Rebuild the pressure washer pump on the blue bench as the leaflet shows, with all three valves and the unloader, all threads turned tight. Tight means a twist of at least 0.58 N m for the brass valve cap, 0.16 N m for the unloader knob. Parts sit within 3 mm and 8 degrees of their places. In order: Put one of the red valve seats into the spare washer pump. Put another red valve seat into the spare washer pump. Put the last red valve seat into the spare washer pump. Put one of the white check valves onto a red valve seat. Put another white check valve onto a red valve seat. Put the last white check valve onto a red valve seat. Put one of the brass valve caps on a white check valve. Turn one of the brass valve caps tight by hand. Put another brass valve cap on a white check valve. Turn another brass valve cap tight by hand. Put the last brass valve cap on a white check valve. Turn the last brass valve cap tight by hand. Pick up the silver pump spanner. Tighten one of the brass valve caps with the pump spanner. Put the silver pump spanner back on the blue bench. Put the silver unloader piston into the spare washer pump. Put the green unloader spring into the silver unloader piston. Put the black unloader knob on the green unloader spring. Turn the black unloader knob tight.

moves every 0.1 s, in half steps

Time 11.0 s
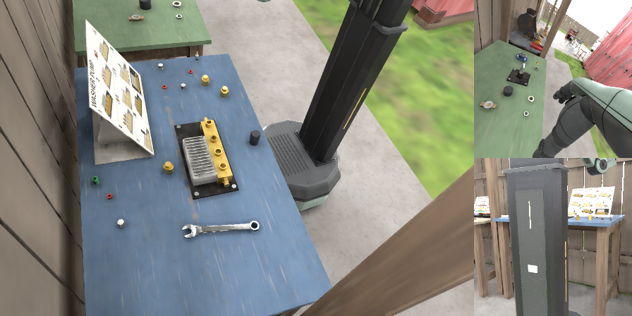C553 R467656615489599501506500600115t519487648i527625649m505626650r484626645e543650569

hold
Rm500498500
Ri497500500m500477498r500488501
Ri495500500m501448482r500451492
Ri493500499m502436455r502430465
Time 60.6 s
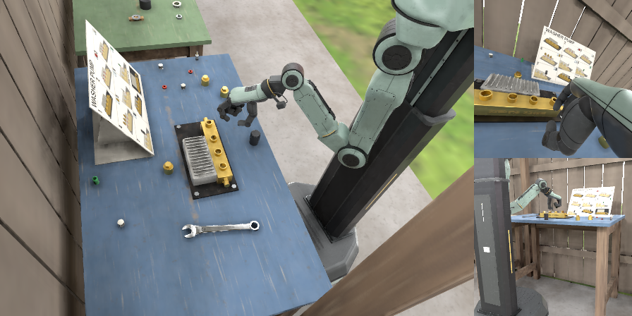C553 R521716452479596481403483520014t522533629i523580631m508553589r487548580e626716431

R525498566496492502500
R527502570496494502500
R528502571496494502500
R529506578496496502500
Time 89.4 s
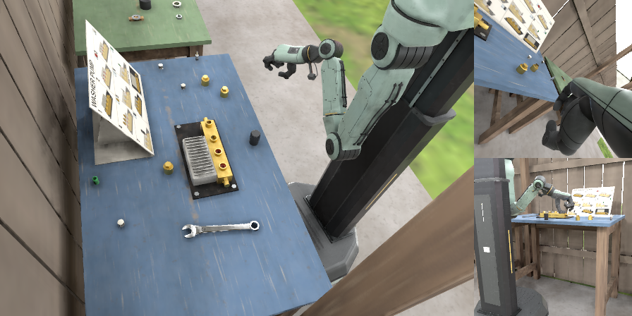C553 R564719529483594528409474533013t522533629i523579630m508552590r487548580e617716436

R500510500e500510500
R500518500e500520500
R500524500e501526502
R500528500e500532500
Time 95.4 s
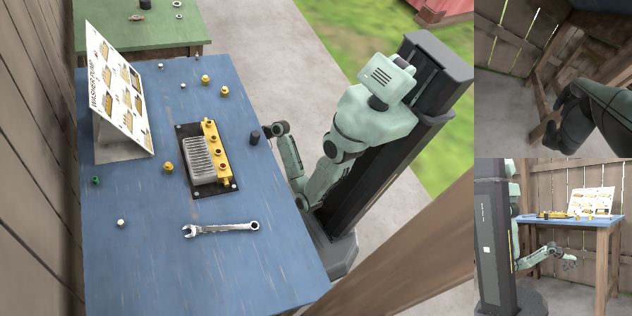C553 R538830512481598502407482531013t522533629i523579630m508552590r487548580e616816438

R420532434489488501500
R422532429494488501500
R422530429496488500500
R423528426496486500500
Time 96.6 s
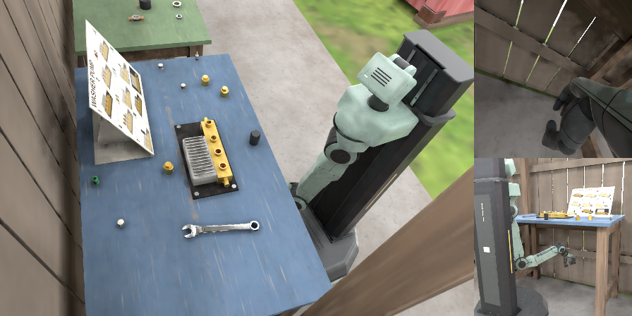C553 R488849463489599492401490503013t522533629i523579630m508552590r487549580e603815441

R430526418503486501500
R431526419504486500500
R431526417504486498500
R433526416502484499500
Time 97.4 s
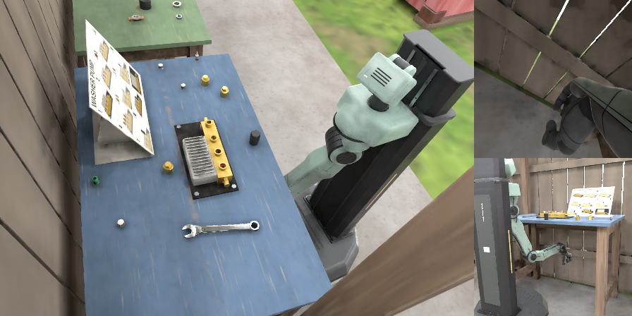C553 R460862425496600496402495481013t522533629i523579630m508552590r487549580e577808436

R453524410505484497500
R459522417504486498500
R468518429504488498500
R476512447504490498500
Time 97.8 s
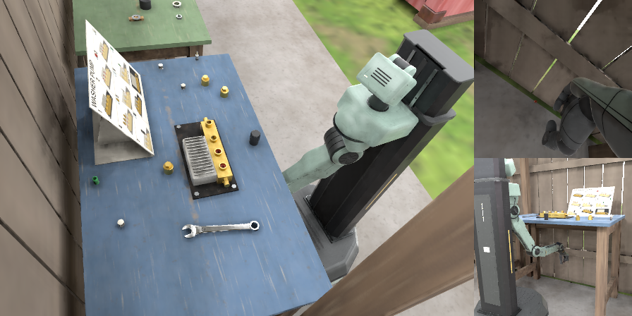C553 R452866409499600499404499471013t522533629i523579630m508552590r487549580e564801430

R482508464502494499500
R490504482
R497502495
hold
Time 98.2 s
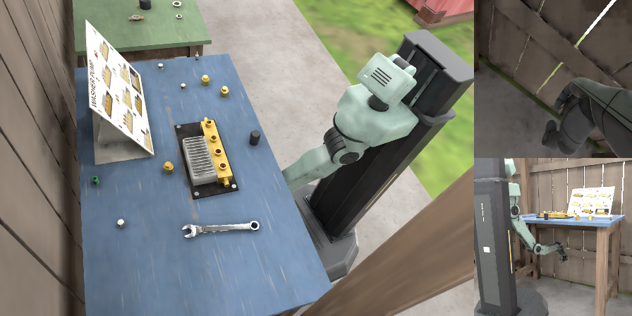C553 R449868402500600500405500468013t522533629i523579630m508552590r487549580e560798428

R500500500
hold
R500504500
R500514500e500516500
R500526500e501530502
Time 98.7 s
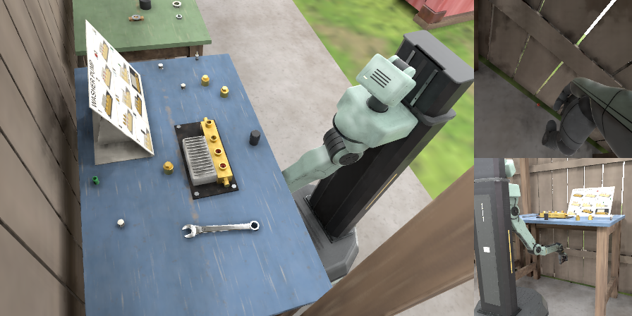C553 R448869402500600500405500468013t522533629i523579630m508552590r487549580e560799428

R501536502e501538502
R500542500e500538500
R500550500e498538501
R500548500e498538501
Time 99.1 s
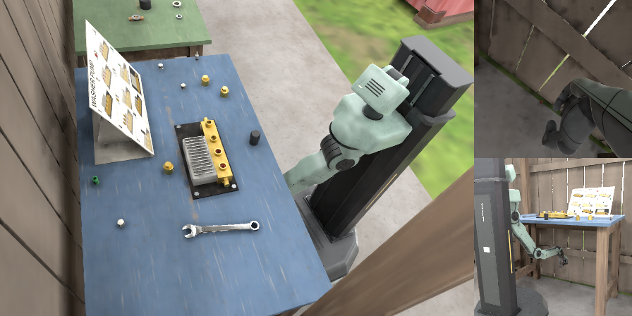C553 R449881402500600500405500468013t522533629i523579630m508552590r487549580e560808428

R500538500e500540500
R500536500e500540500
R500540500e500540500
R500542500e500540500
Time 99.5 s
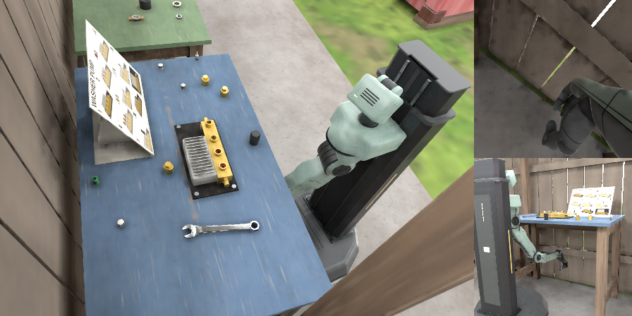C553 R449889402500600500405500468013t522533629i523579630m508552590r487549580e560817428

R500538500e500540500
R500536500e500540500
R500538500e500540500
R500538500e500540500
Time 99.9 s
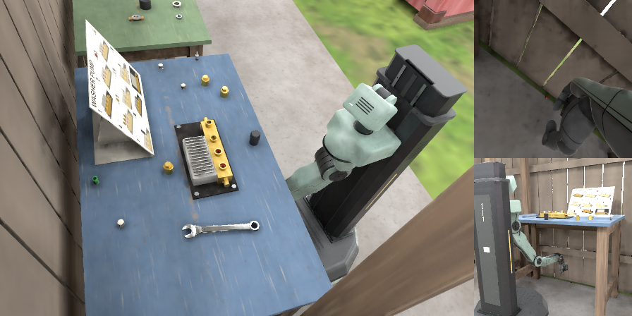C553 R449898402500600500405500468013t522533629i523579630m508552590r487549580e560825428

R500540500e500540500
R500540500e500540500
R500540500e500540500
R500538500e500540500
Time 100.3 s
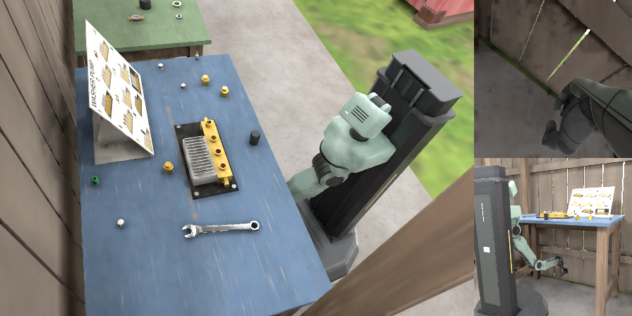C553 R449907402500600500405500468013t522533629i523579630m508552590r487549580e560834428

R500538500e500540500
R500538500e500540500
R500540500e500540500
R500540500e500540500
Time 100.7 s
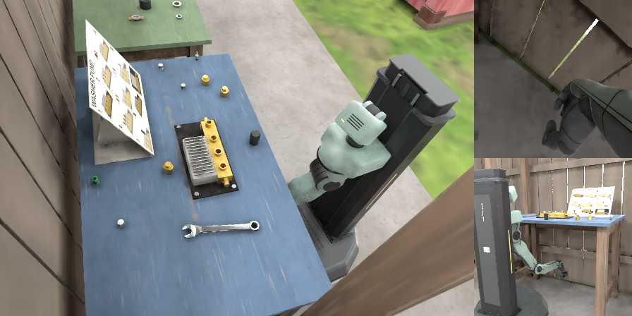C553 R449916402500600500405500468013t522533629i523579630m508552590r487549580e560843428

R500538500e500540500
R500532500e500540500
R500524500e503538501
R500512500e500522500
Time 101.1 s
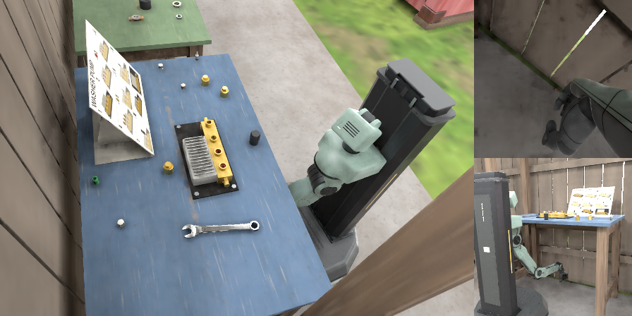C553 R449922402500600500405500468013t522533629i523579630m508552590r487549580e560852428

R500504500500498500500
hold
hold
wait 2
Rt505502501i499505503m500500501
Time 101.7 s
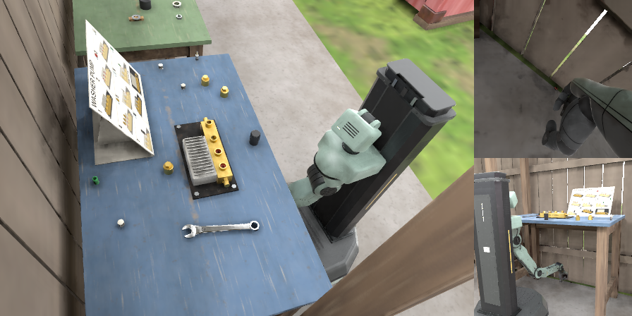C553 R448922402500600500406500467013t522533629i523579630m508552590r487549580e560852428

Rt530517502i499521511m499499518r500499508
Rt551538494i500559506m497535554r498510540
Rt552557477i507576490m497597551r494560562
Rt526565463i510559481m499621514r491612535
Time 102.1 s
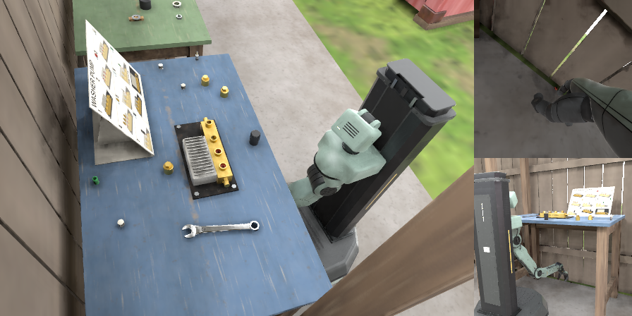C553 R448922402500600500406500467026t574568625i523638638m505589646r484561625e560852428

Rt493557464i510528483m501588482r493611493
Rt485534476i506511490m501537479
Rt488514491i503508492m500512490
Rt495503500m500507493r500505495
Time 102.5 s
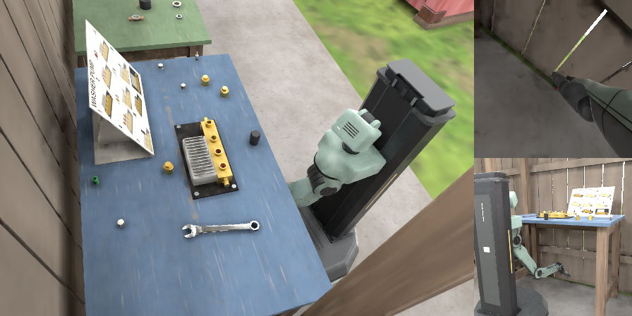C553 R448922402500600500406500467032t571624588i534670617m506680626r477672618e560852428

R500504500500502500500m500505494r500502498
R501510502t499500501
R500520504501502497500
R499528507501504497500
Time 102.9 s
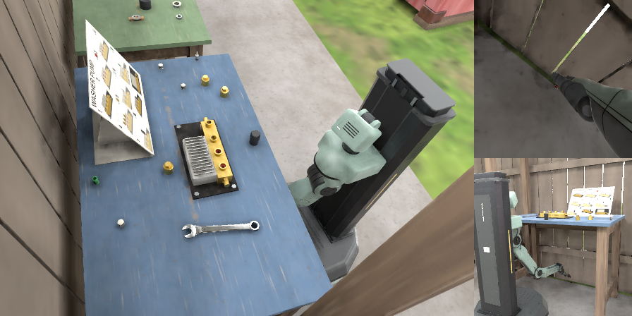C553 R449924403501600500405501468035t570624589i534672616m506683622r477673617e559852428

R499536507501508497500t499500500
R501544511503508496500
R501546511503508496500
R500542509501508497500
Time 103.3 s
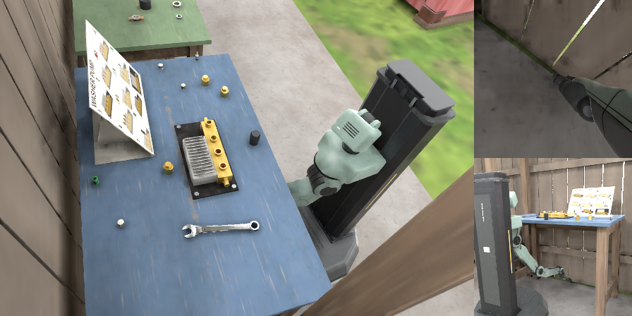C553 R449935405504600501403505475035t569624589i534672616m506683622r477673617e556850427

R499532507
R499524507500504500500
R499514503
hold
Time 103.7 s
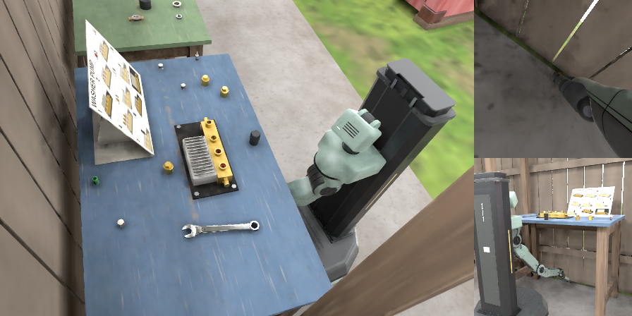C553 R449939406505600501403505477035t569624589i534672616m506683622r477673617e553847427

R500502500
R500500500502500499500
R500500500
R500500500500500500500
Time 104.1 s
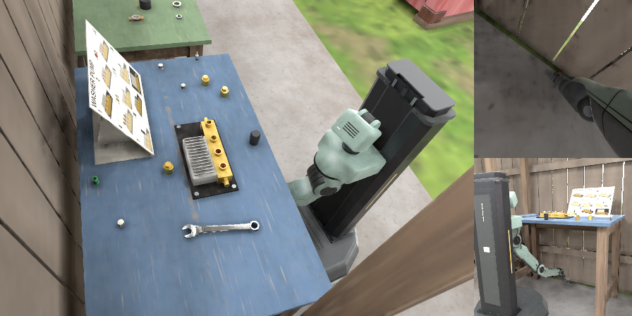C553 R449939406505600501403506477035t569624589i534672616m506683622r477673617e552847427

R503502496497502499500
R505502493495504498500
R509504484492508498500
R512506475489514497500
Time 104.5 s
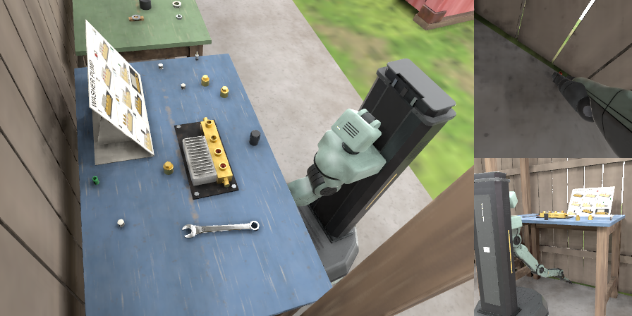C553 R450940403507600496402506482035t569624589i534672616m506683622r477673617e553847427

R514506472487516498500
R517506468485516497500
R516506471485516497500
R511506478490512499500
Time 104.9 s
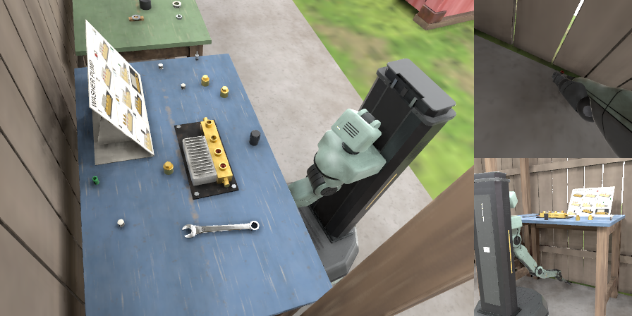C553 R454941396508599485400507493035t569624589i534672616m506683622r477673617e557850425

R507502487495506498500
R503500494497502499500
hold
hold
hold
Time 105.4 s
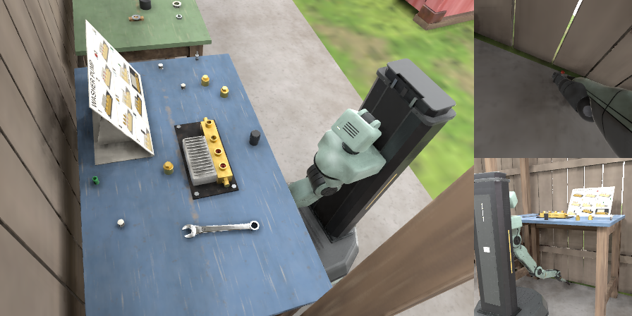C553 R454941395508598483400507495035t569624589i534672616m506683622r477673617e558851425

B504500500
B514500500
B527500500
B539500499
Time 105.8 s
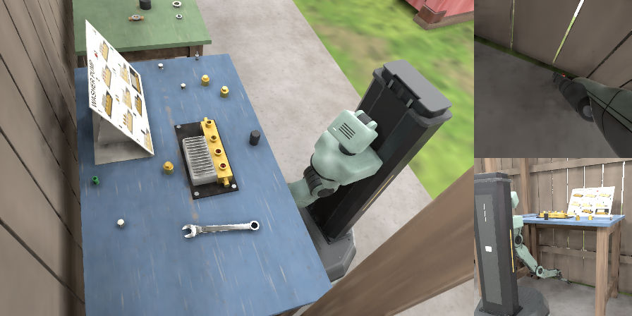C553 R449941392507598483400507495035t569624589i534672616m506683622r477673617e552851422

B546500499
B547500499
B543500499
B535500499
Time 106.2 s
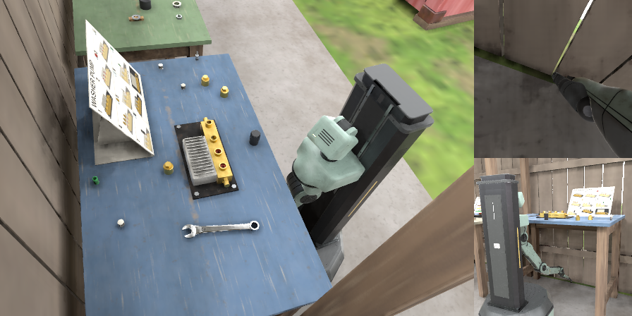C553 R430942385508598483400507495035t569624589i534672616m506683622r477673617e534851414

B522500500
hold
hold
hold
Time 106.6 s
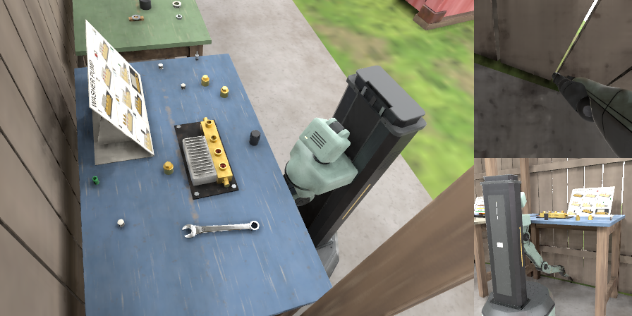C553 R425941383508598483400507495035t569624589i534672616m506683622r477673617e529851412

hold
hold
R497502499
R496506497
